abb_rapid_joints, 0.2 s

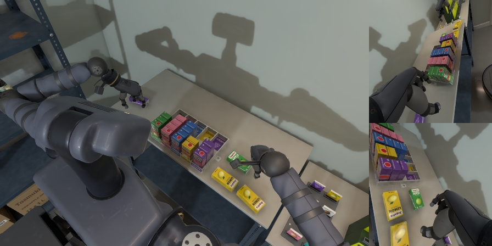R joints 76 67 -73 129 67 -66 27, 467 -203 145, 6 -9 -99, 81 59 -1, 38, tips 15 10 124, 15 82 125, 7 44 74, -10 40 66, -21 39 59. L joints 112 99 -102 127 106 -65 -21, 380 337 180, 0 0 -100, -67 74 0, 37, tips 15 -11 124, 15 -83 125, 6 -43 74, -10 -40 66, -22 -39 59. Torso joints 717. Camera -4 -269 877, 49 42 -77, 64 -77 -1
T_ROB_R: MoveAbsJ [76.1,66.7,-73.4,129.0,67.0,-65.6,26.6], vmax, fine, tool0;
T_ROB_R: g_MoveTo 37.6;
T_ROB_R: Set_thumb [14.8,10.4,124.0];
T_ROB_R: Set_index [14.9,82.4,125.4];
T_ROB_R: Set_middle [6.7,43.5,73.6];
T_ROB_R: Set_ring [-9.7,40.0,66.2];
T_ROB_R: Set_little [-21.2,39.4,59.3];
T_ROB_L: MoveAbsJ [112.2,98.6,-102.3,126.8,105.8,-64.7,-21.0], vmax, fine, tool0;
T_ROB_L: g_MoveTo 36.7;
T_ROB_L: Set_thumb [15.2,-11.2,124.3];
T_ROB_L: Set_index [14.8,-82.5,125.4];
T_ROB_L: Set_middle [6.5,-43.3,73.9];
T_ROB_L: Set_ring [-10.1,-40.4,65.7];
T_ROB_L: Set_little [-21.6,-39.1,59.1];
Set_torso [717.0];

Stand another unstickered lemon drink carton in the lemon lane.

T_ROB_R: MoveAbsJ [74.6,60.1,-76.9,135.2,49.7,-78.4,45.0], vmax, fine, tool0;
T_ROB_R: g_MoveTo 37.3;
T_ROB_R: Set_index [14.9,82.6,125.4];
T_ROB_R: Set_middle [6.7,43.3,72.9];
T_ROB_R: Set_ring [-9.7,40.0,65.9];
T_ROB_R: Set_little [-21.4,40.0,58.6];
T_ROB_L: MoveAbsJ [112.2,98.6,-102.4,126.6,105.8,-64.6,-21.1], vmax, fine, tool0;
T_ROB_L: g_MoveTo 36.9;
T_ROB_L: Set_thumb [15.3,-11.0,124.3];
T_ROB_L: Set_index [14.9,-82.7,125.4];
T_ROB_L: Set_middle [6.5,-44.0,73.4];
T_ROB_L: Set_ring [-10.2,-41.0,65.2];
T_ROB_L: Set_little [-21.3,-39.2,58.5];
